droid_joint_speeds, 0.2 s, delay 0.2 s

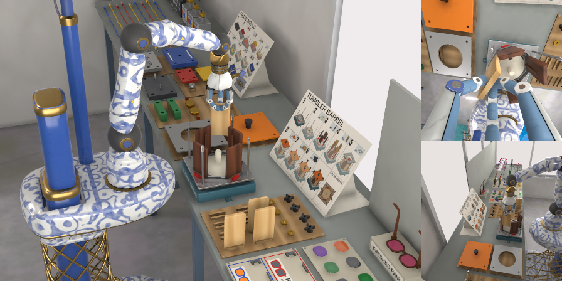R joints 2 4 17 108 1 65 128, 429 106 265, 3 5 -100, -40 -92 -6, 7, tips 0 -17 146, 7 5 144, -6 5 144. Torso joints 540. Base. Camera -224 -1748 1349, 27 80 -53, 95 -32 0

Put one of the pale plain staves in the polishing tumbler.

[-0.02, 0.13, -0.02, 0.23, -0.04, -0.36, 0.02, 1.00, 0.000, 0.000, 0.000, 0.000, 0.000, 0.000, 0.000, 0.000, 0.000, 0.000, 0.000, 0.000, 0.00]
